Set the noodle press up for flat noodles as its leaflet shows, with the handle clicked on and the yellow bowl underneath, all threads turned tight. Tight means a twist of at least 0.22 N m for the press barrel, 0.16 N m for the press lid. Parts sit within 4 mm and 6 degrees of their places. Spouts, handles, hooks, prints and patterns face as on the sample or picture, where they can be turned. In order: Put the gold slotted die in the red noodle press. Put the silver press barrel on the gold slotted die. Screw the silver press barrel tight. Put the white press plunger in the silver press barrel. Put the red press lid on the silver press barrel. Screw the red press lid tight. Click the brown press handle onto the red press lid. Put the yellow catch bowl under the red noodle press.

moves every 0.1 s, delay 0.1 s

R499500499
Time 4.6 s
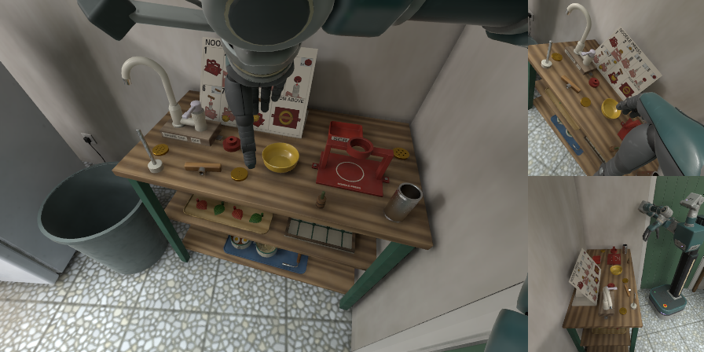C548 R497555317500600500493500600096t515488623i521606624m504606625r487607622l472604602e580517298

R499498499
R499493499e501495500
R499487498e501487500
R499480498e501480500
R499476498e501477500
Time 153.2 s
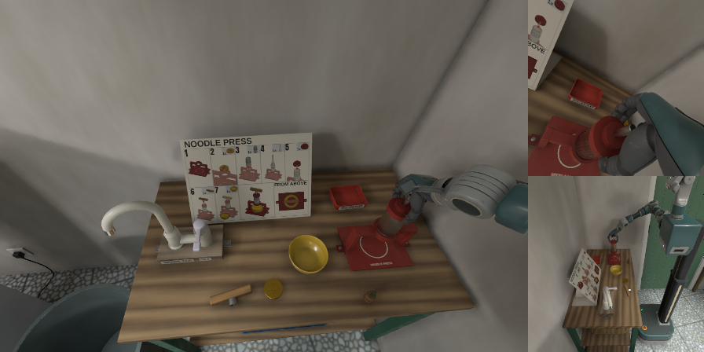C548 R594631336500600499520501598058t515508625i524581626m506580626r490542557l478542552e626557242

R501499496500553499500
R500499496500551499500e492519536
R500499496500543499500e491514533
R500499496500534499500
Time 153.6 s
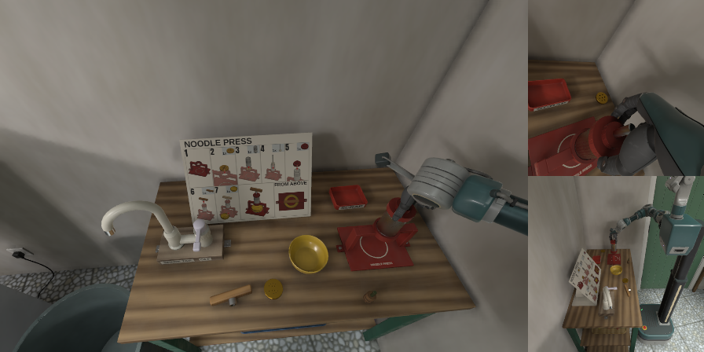C548 R594631335499600499577501563058t516507625i524581626m507580626r490542556l478542551e624564252

R500499495500527499500
R500499495500519499500t499530496r500501500
R500499496499513499500
R500499496499507499500
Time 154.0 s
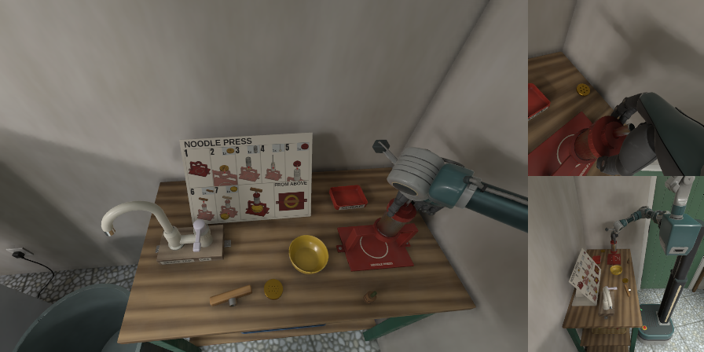C548 R594631334499600500594500534058t517507625i524581626m507579626r490543556l478542551e621568261

hold
R500499497500500500500t497530496
hold
hold
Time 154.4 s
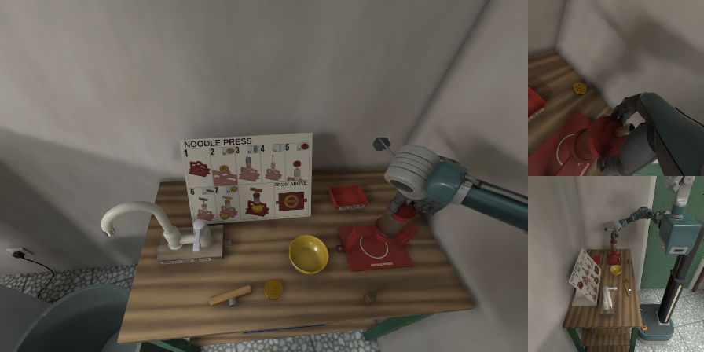C548 R594631334499600500596501529058t516507625i524581626m507579626r490543556l478542551e621569263

Rt498517499i499491499m500491498
R500499497500498499500t500502500i500499500m500499500
Rt500499500i500501500m500501500
R499499497500497500500t500499500i500502500m500502500
Rt499499500i500502500m500503500
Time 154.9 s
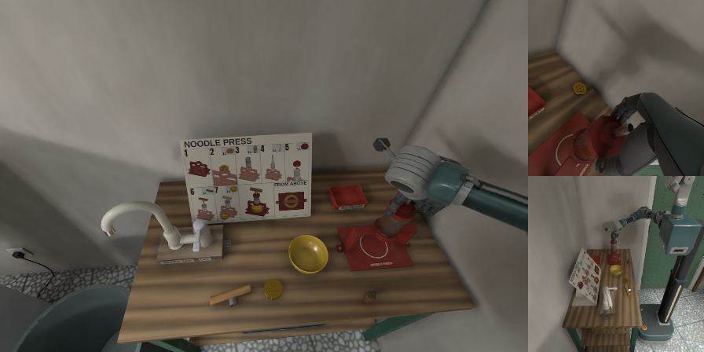C548 R594631334500600500595500530062t517504625i524582626m507580626r490543556l478542551e621568263

R499500499500497500500t499498500i500503500m500503500
Rt499494500i499509500m500511500r500499502l500499501
R499500499500498500500t499496500r500500504l501498505
R499499499500498500500t499499500r500499505l501497504
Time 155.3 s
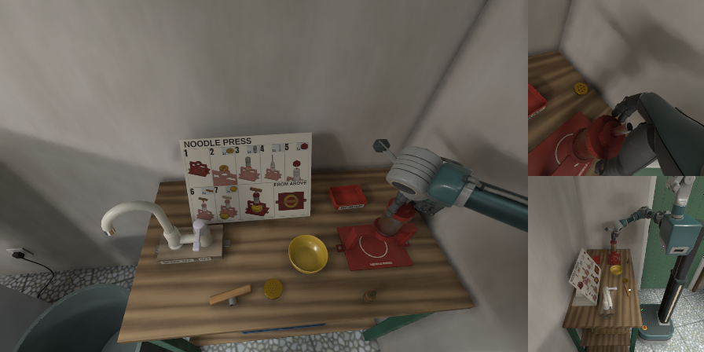C548 R594631334499600500594501533074t516500625i524589626m507588626r490542557l478542552e621568262

R499499499500496500500t499502500i500498500m499496500r500498508l501498507
R499499500500483500500t499504500i500496500m499495500
R499499500500472500500t499504500i500496500m500495500
R500499499501476499500t500504500i500496500m500495500l500500501
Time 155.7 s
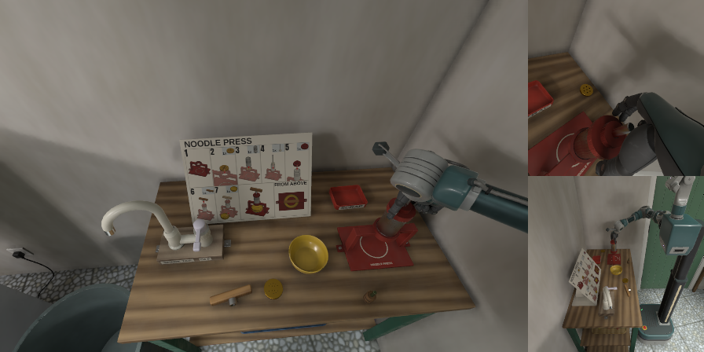C548 R594631334499600499588501547071t515502625i524589626m506587626r490540566l479539559e622567260

R499499499501488500500t500504500i500496500m500495500
Rt500504500i500496500m500495500
R499499500500499500500t500504500i500496500m500495500
R499499499500499500500t500499500i500496500m500494500
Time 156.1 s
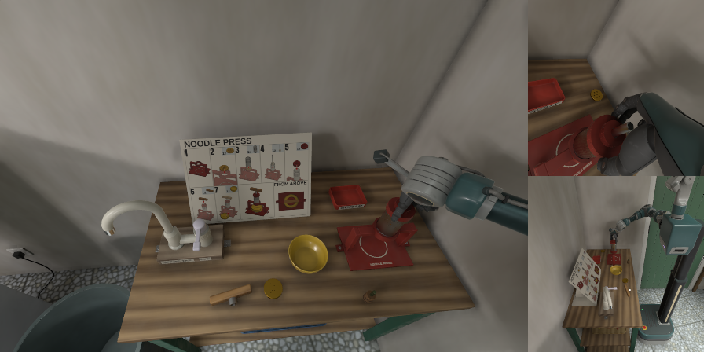C548 R594631335500600499579501561062t515506625i524584626m506581626r490540566l479539560e623565255

R499499498500498500500i500500499m500499500
R499499498500498500500t501512500i500496500m500495499r500500499l500500499
R498499499500498500500t501523498i499490499m500490497r500500497l500500497
Rt502530496i499485499m500485496l501500497
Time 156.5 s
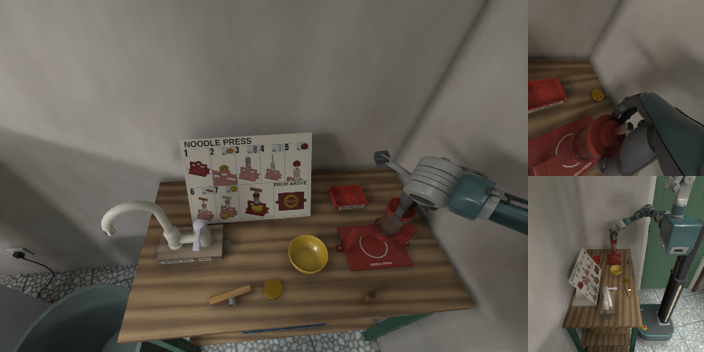C548 R594631334500600499577501563059t515507625i524583625m506579626r490540565l479539559e623564254

R499499499500501500500r500500497l501501497
R499500499500513500500t502530495i499483498m500483495r500500497l501501497
R498500498500526499500r500500497
R498500498500530499500r500500497l500500498
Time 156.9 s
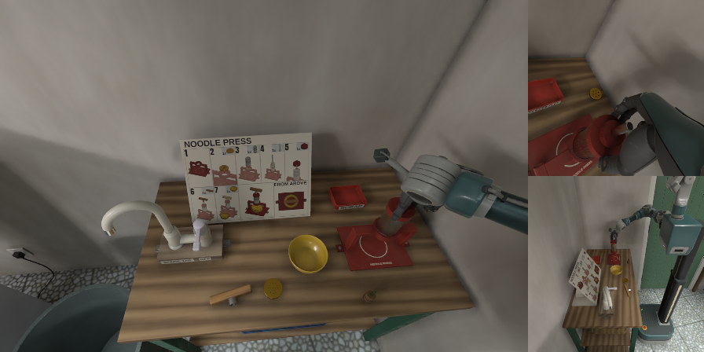C548 R594631335499600499584501555056t514508624i524581625m507578625r490540561l479540555e623565256

R498500498500526499500
R498499498500519500500t504530496m499484496r500501497l500500498e494504515
R499499498500513499500
R499499499500507499500
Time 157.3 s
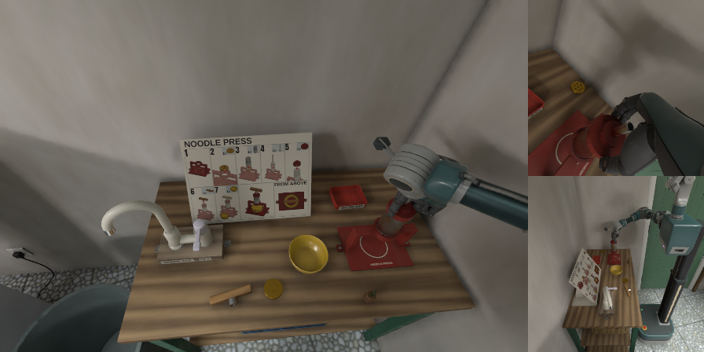C548 R594630334499600499597501525056t513508624i524581625m506578626r491541558l479540553e620569264

Rt505531495m500485496r499501499l500501499
hold
hold
Rr500501499l500501499
hold
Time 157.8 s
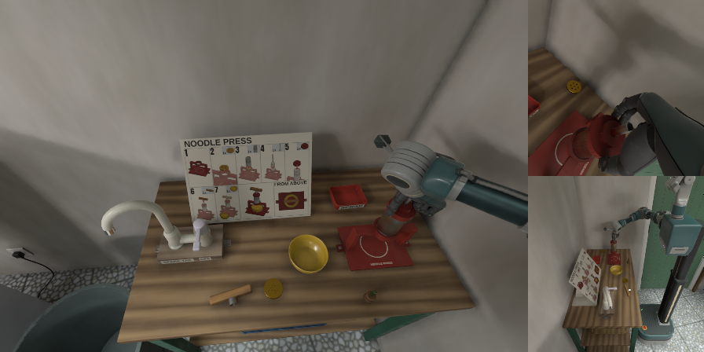C548 R594630334499600499598501521056t515508625i524581625m506577626r490542556l478541551e620569265

R500500500
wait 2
R500500499501515500500
R499500499501528500500
R499500499500532499500
R499500499499527499500
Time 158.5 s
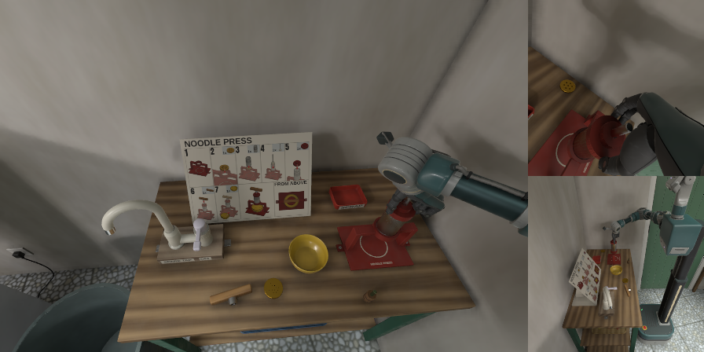C548 R594630334499600500600501504056t513507624i524580625m506577626r490543556l478542551e618571269

R499500499500520499500t509532495i498486498
R499500498500514499500
hold
Rt511532495
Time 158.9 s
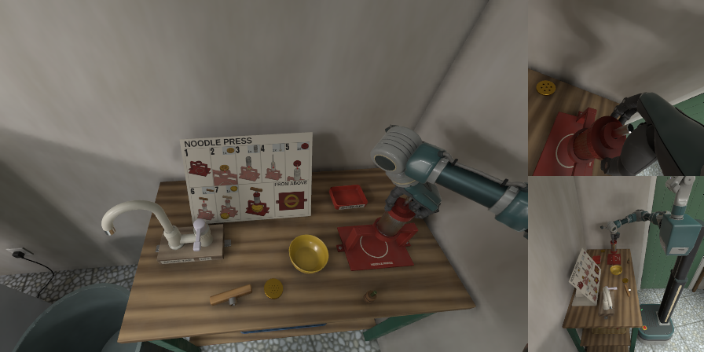C548 R593630334499600500597501476056t511508624i524580625m507577626r490543556l478542551e615573273

R500500499
Rt512532495
hold
R500500499500508499500e498495505
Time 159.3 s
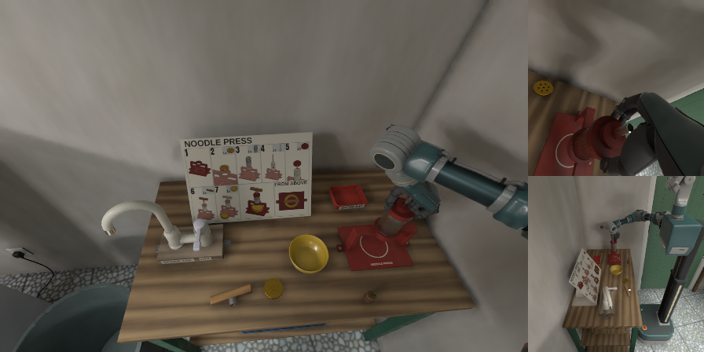C548 R593630334499600500597501474056t512507624i524580625m507577626r490543556l478542551e615574274

R500500500500519499500e495488513
R501500500500522499500t506517499i499493499m499493498e494485515
R501500500500515499500t501500500i500501500m500499500
Rt503499500m500501500
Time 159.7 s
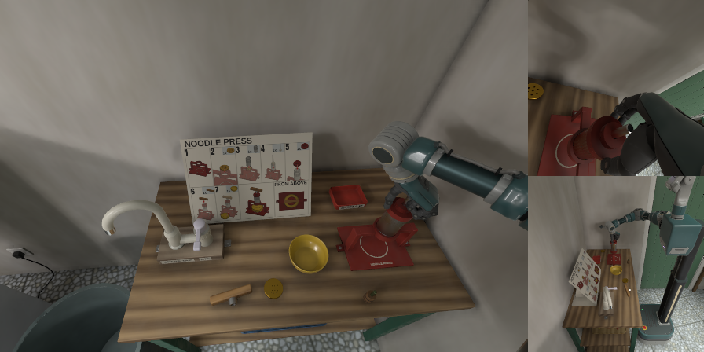C548 R593631334499600500591501458056t509507624i525579625m507578626r490543556l478542551e614570277

R500500498500501499500t504499500i500502500m500501500
Rt504499501i500503500m500502500
Rt503499501i500504500m500503500
R500499499500489500500t504495501i500509500m500512500r500500503l500499503
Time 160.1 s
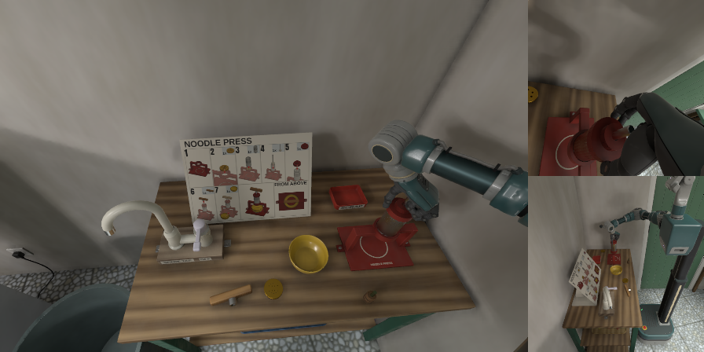C548 R593631334500600500589500454062t510503624i525582625m507579626r490543556l478542551e613569278

R499499499500467500500t504494500i499509500m500513500r500499504
R499499498500449500500t503496500m500509499r500497504l501498506
R498499498500442500500t501501500r500498505l500500503
R498494498500451500500t500504500r500499505l500500503
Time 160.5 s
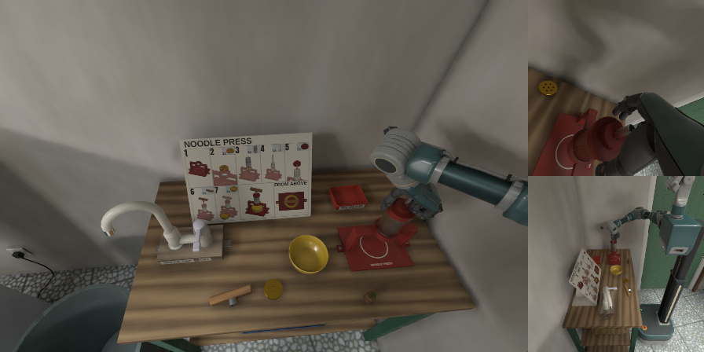C548 R594631333500600500600500491079t515497624i524591625m507592626r490541560l478540554e617568271

R498487499501469500500r500501503l500500502
R499478500501482500500t500502500r500500502
R499470500500485500500r500500502
R499464499500484500500l501500501
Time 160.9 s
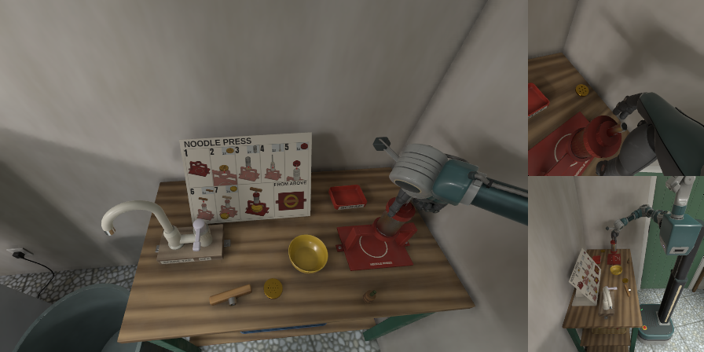C548 R593627334500600500592500540076t515501624i524592625m507593625r490540565l478540558e622564261

R499464498500484500500
R499469498501486500500
R499476499500490500500l500499501
R499485499500493500500
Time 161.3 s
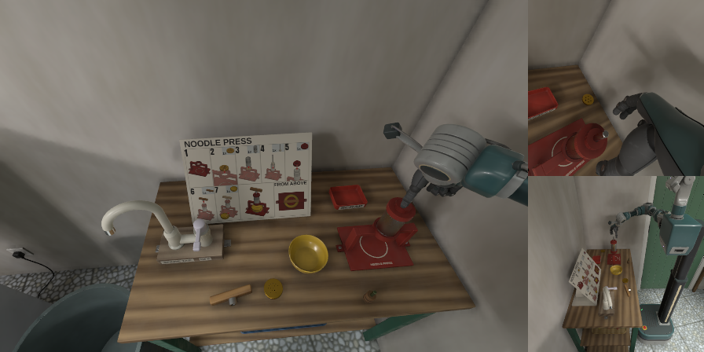C548 R594613334500600499581500559076t515501624i524592625m507593625r490540566l479540559e624560254

hold
hold
hold
hold
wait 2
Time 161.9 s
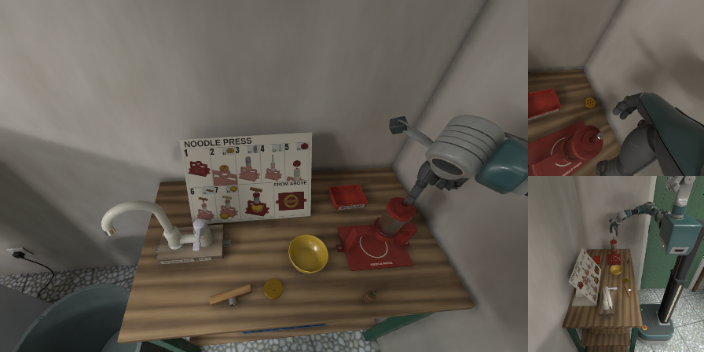C548 R594610334500600499577500563076t515501624i524592625m507593625r490540566l479539560e624559252

hold
Ri500501500
Rt500497500i499504500m499502500r500499505l501500501
Rt500492500i498509500m499507501r499501525l501498514
Rt500489499i498508500m498511501r496527550l499510538
Rt500491499i498508499m498511500r497558548l494542546
Rt500495499i499505499r499557526l492562527
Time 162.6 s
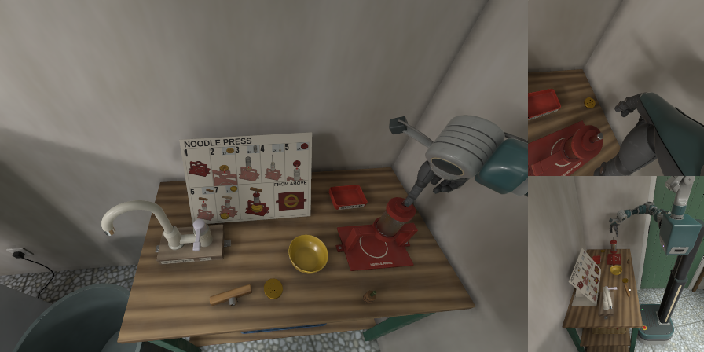C548 R594610334500600499577500563095t515491624i522602625m505602626r488553609l479541590e624559252

R498499498r501539503l494552502
Rr501517498l499522495
Rl500508496
R493498499t500505501i500491501m500495500r500494500l501494503
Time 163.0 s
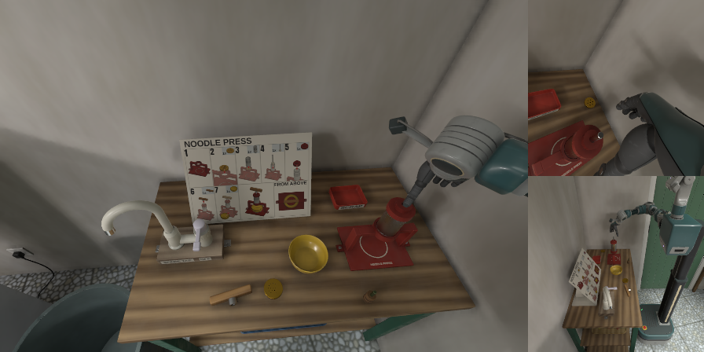C548 R593610333500600499577500563096t515488623i521606624m504606625r488605622l472601604e624559252

R483495499500498500500t500510501i500486501m500489500r500489500
R468497499500495500500t500513501i500486501m500488500r500489499
R455503498500493500500t500513500i500488500m500488500r500490499l500493503e494502524
R447510498500491500500t500512500i500488500m500488500r500488500l500489502
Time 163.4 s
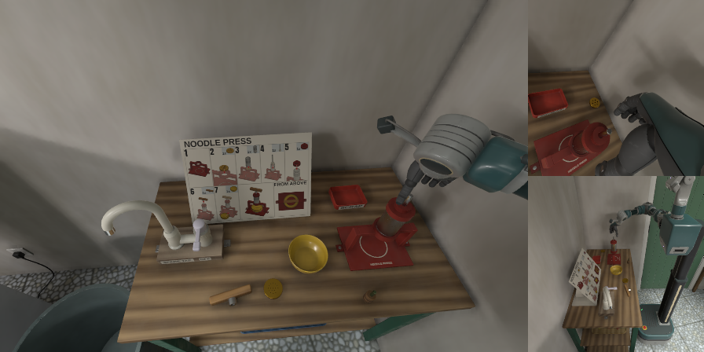C548 R585609334500600499575500567077t515500625i521590626m504594625r488594621l473594607e623560256

R444513497500490500500t500512500i500489500m500488500r500487500l500489501
R444517495500490500500t500512500i500489500m500488500r500488500l500489500
R445518495500489500500t500511500i500495500m500488500r500490500l500496500
R446520494500489501500t500502500i500496500m500495500r500495500l500495500
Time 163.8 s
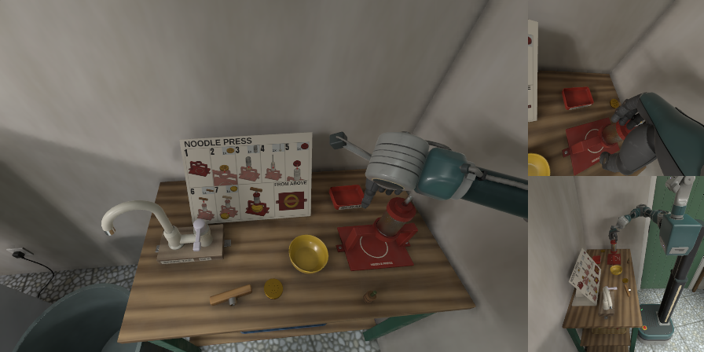C548 R564615333500600499565500576047t515515624i521576626m504579625r488578621l473580609e618562269

R446521493500488501500t500502500m500496500r500497500
R447522491500487500500t500502500i500497500m500499500l500497500e478514531
R447523489500485500500t501512498i500493499m500496499e476515529
R449525487500484500500t500501500i500499500m500499500e476515526
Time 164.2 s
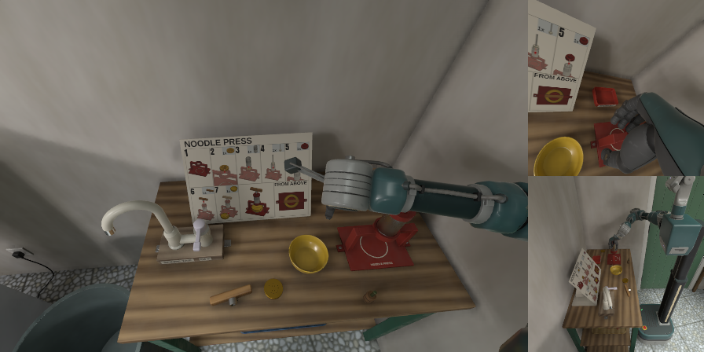C548 R543624330500600499551500586038t515519624i521572626m504574625r488574621l473576609e609569283

R451527483500482501500t500499500i500502500
R453528480500481501500
R455529477500481501500
R456530476500482500500
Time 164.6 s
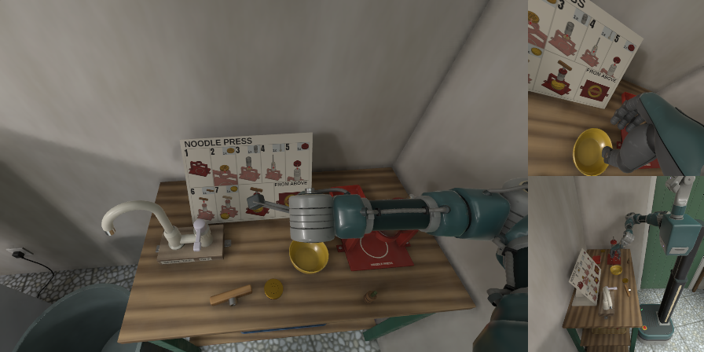C548 R523635324500600499528501596036t515521624i521573625m504573625r488574621l473576609e599576293

R457530475501482500500e474522513
R457530474501483500500e471521513
R458530473500485500500e469523511
R457530473500486501500e467525509
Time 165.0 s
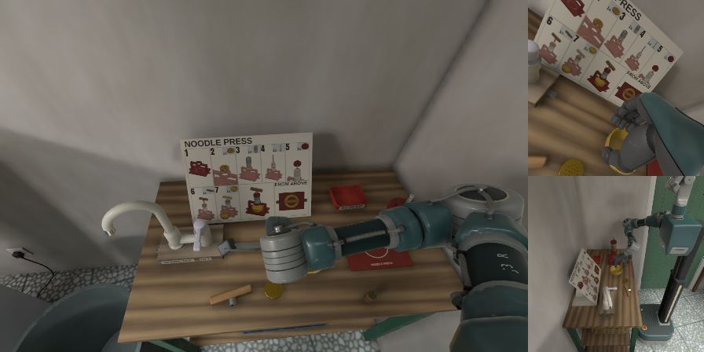C548 R507647314501600500504500600037t515521624i521573625m504573625r488574621l473576609e588586299

R457529474500487501500e465525507
R457529475500488500500e463525505
R457530475500489500500e462525502
R458531476500489500500e463524500
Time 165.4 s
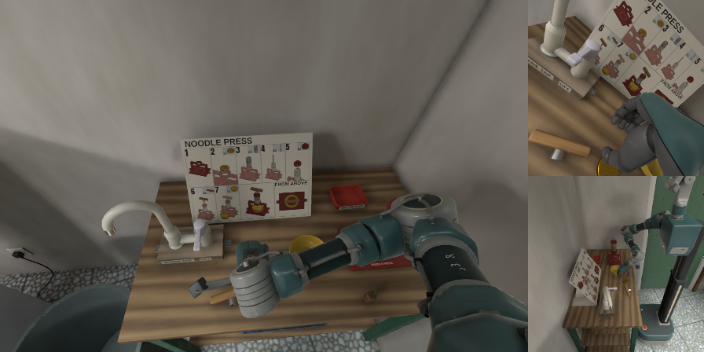C548 R490659305501600500486501599037t515521624i521573625m504573625r488574621l473576609e573596302

R462531478500490501500e465522497
R469529482500492501500e472518496
R479524488500495500500e481513495
R488516493500497500500e490508496
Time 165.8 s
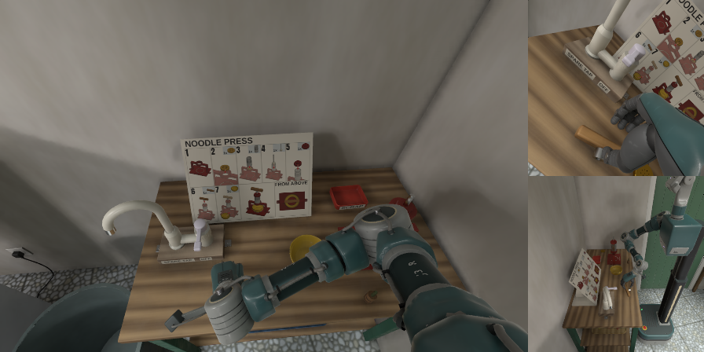C548 R476671297500600499474501596037t515521624i521573625m504573625r488574621l473576609e559605301

Re497503498
hold
hold
hold
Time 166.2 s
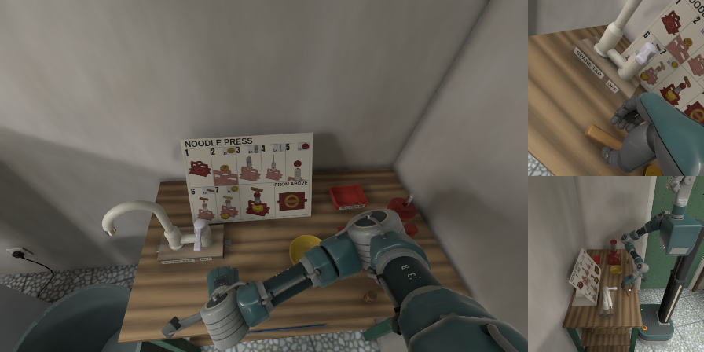C548 R474675296501600499472501596037t515521624i521573625m504573625r488574621l473576609e556607300

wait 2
R501510500
R502520501500499500500t500502500i500497500m500497500r499498500l500498500
R502523501t500504500i500495500m500495500r499495500l500495500
R500518500t500504500i500495500m500495500e500504498
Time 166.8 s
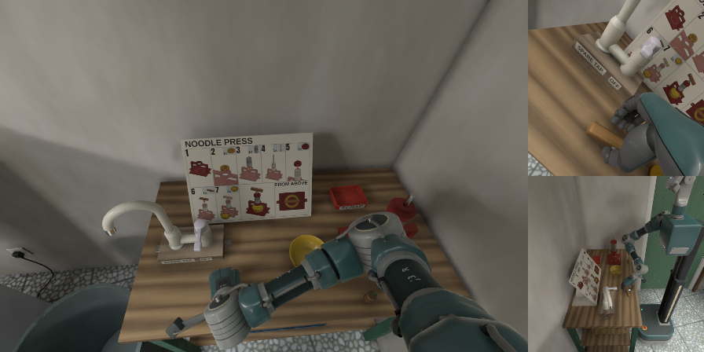C548 R475679296501600499471501596034t515522624i521571625m504571625r487573621l472574609e557609299

R499510499t500504500i500495500m500495500r500495500l500495500
R499504499t500504500i500495500m500495500r500495500l500495500
Ri500495500m500495500r500495500l500495500
Rt500504500i500495500m500495500r500495500l500495500
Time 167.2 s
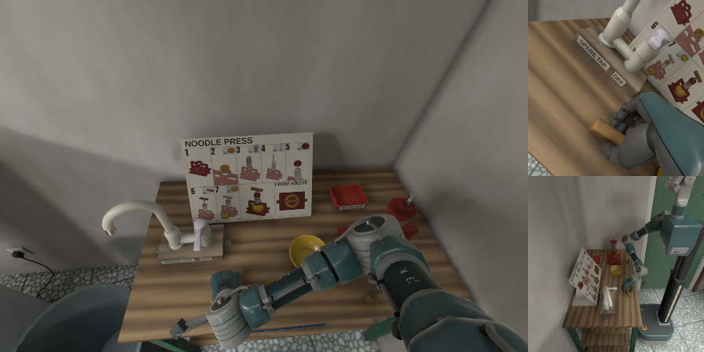C548 R475683297500600499471501596023t515527624i521565625m504564626r487566621l472568609e557610299

R500500499500499500500t500504500i500495500m500494500r500495500l500495500
Rt499500500i500498500m500499500r500495500l500494500
R499500499t501509497i500496498m500498498r500494500l500495500
Rt501518495i500492497m500496498r501498499
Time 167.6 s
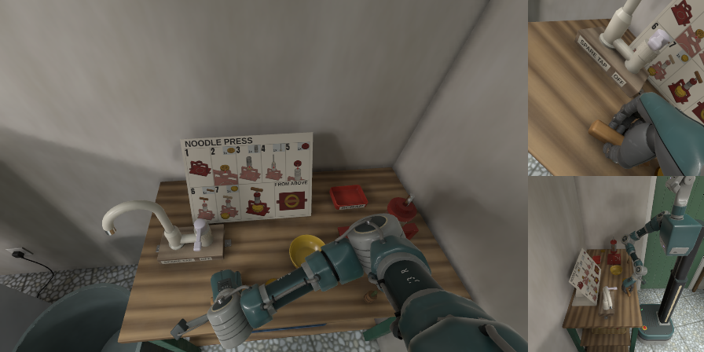C548 R475683297500600499470501595020t515527625i521561626m504561626r487560622l472561609e557609299

Rt502524492i500489496m500494497r501497499
hold
Ri499487496m500493498l500498500
hold
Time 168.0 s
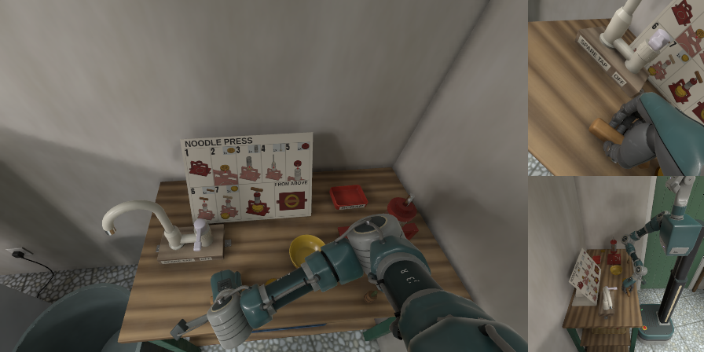C548 R475683297500600499470501595016t516530624i521562625m504561625r488560622l472558609e557610299

hold
R505490502503501501500t500522493
R513481505506501502500
R525472510511502503500e526486502
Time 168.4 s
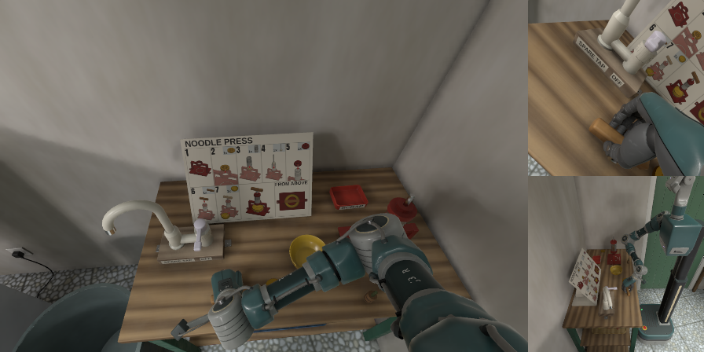C548 R476680297499600502471498596016t516530624i521562626m503561626r488560622l472557609e558609299

R534470513514502504500e533483501
R539468516516503504500e539482498
R541469517517503504500e542482494
R542469518518503504500e542480492
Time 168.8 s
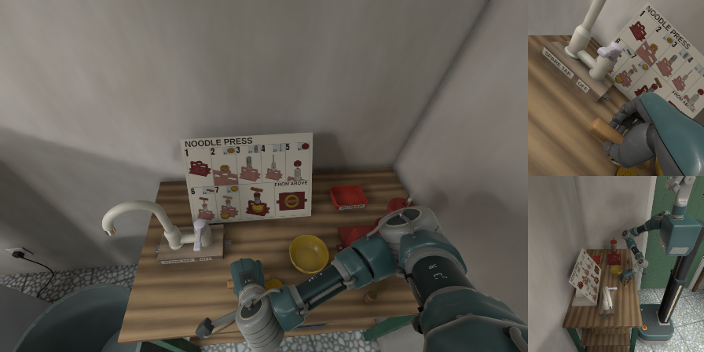C548 R490668304495598521474479594016t516530624i521562626m503561626r488560622l472557609e570603299

R542470517518503504500e543479489
R542470517518503505500
R542470516519503505500e547484473
R542469516519503504500e545484470
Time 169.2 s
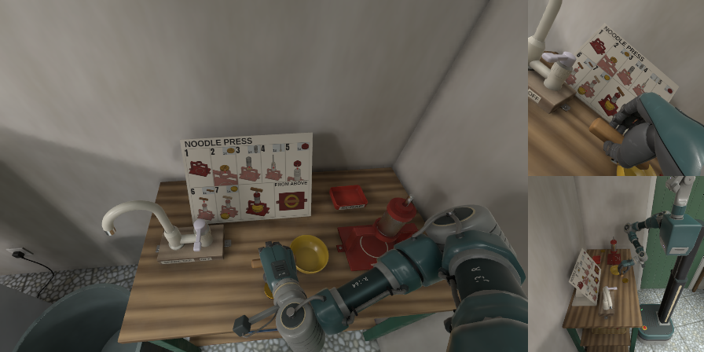C548 R507656312490589545480454587016t516530624i521562626m503561626r488559622l472557609e587596294

R541468515519503504500e543484466
R539467514519503504500e540483464
R540467513519503503500e536480465
R540467512519503503500t499522492r500497499e532476469
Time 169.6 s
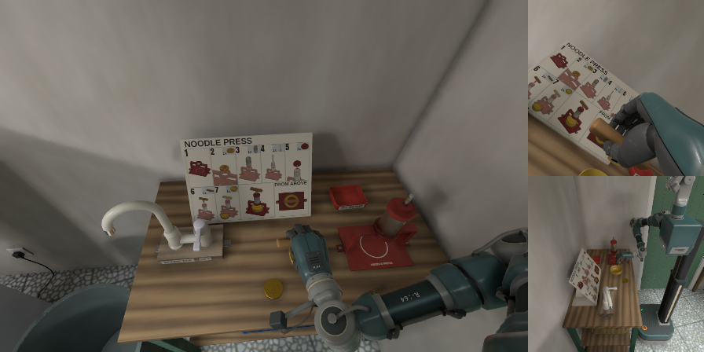C548 R523642319487574566486432572016t516530624i521562626m503561626r488559622l472557609e604589281

R541467512519503503500e527475471
R541467511519503503500e524475471
R542467511519503503500e521476470
R543469509519503503500e518478471
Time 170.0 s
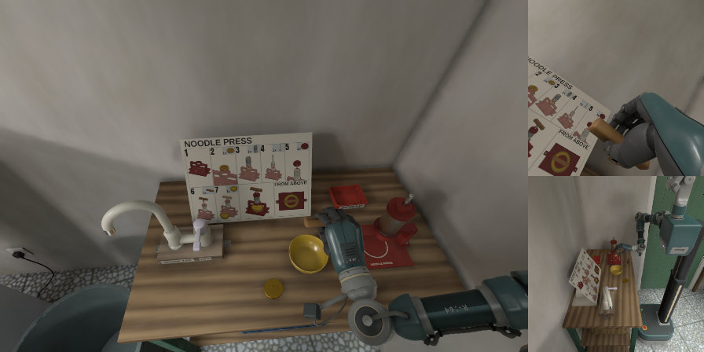C548 R540628324488554584492416553016t516530624i521562626m503561626r487559622l472557609e615580270

R544471509518503502500e515479472
R545473508518503502500
R547474508517503502500
R548477507516503502500
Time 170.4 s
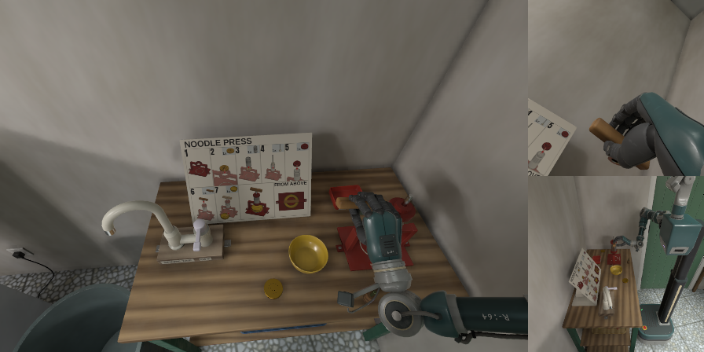C548 R558616329489531595496405530016t516530624i521562626m503561626r487559622l472557609e622571259

R549479507516503502500t498521493m501493497
R548483507516502501500
R546489506514502501500
R536497505511502501500
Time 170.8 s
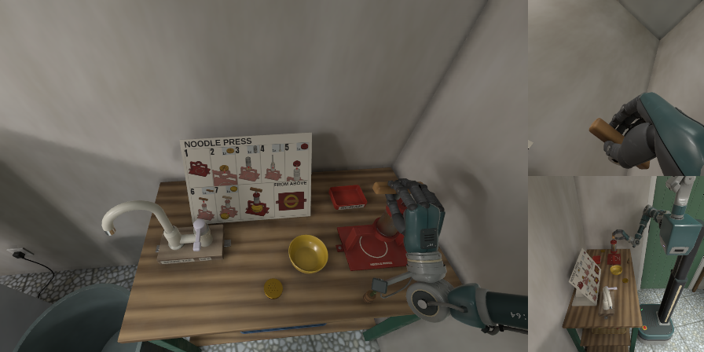C548 R578607332491509599498400509016t515529624i521561626m504561626r487559622l472557609e624567251

R523504502507502501500
R510505501504501500500
hold
hold
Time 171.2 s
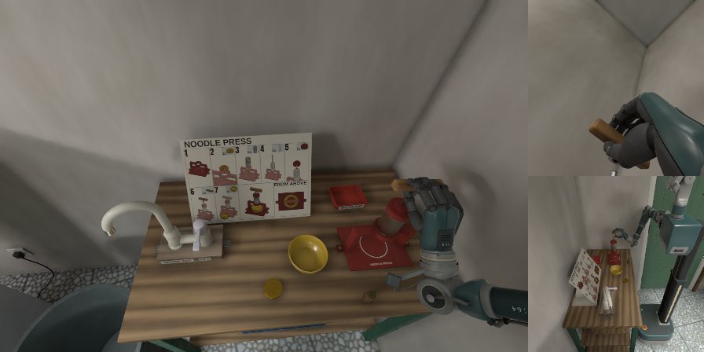C548 R587608333493500600499400500016t515529624i521561626m504560626r487559622l472557609e624567252

hold
hold
R500501499500500497500
R500503498501500495500
R500505498501500494500
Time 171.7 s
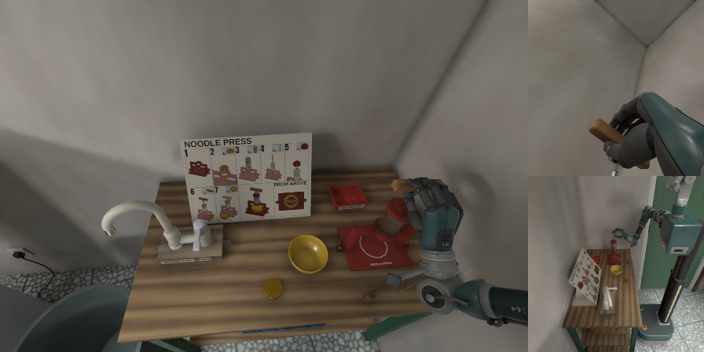C548 R587608333493500600498400500016t515529624i521561626m504560626r487559622l472557609e624568252

R499507498500499495500
R499508499
R499509499
R499510499
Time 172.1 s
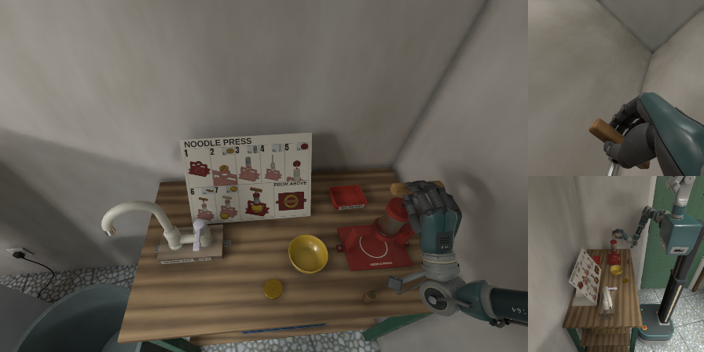C548 R587611333492501600492400500016t515529624i521561626m504560626r487559622l472557609e624568253

R498509499
R499506499
hold
R499499498
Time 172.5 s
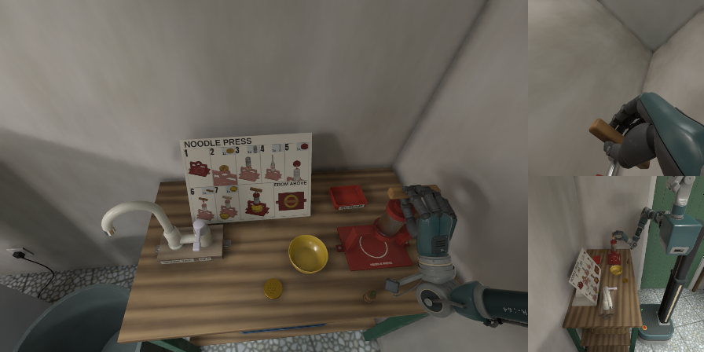C548 R587615333492501600492400500016t515529624i521561626m504560626r487559622l472557609e623571255

hold
hold
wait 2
R499498499
hold
